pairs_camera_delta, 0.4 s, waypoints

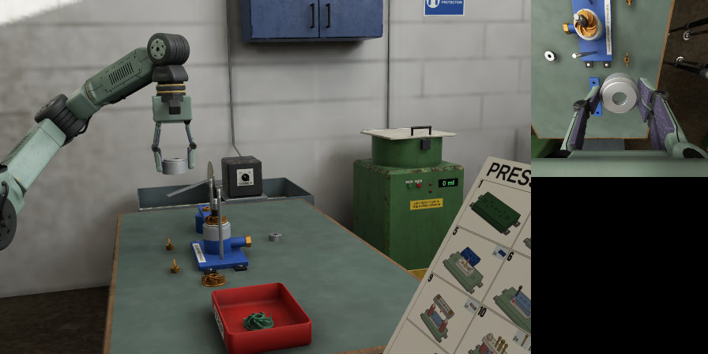R -203 -33 1200, 2 98 18, -97 7 -23, 57. Base. Camera 370, -3 -98 -18

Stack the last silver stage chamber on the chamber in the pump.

position x=+82 y=+14 z=-77 rotation rx=+0.1 ry=+0.0 rz=-0.2 grip=-9 | base forward=+0 left=+0 turn_left=+0.0
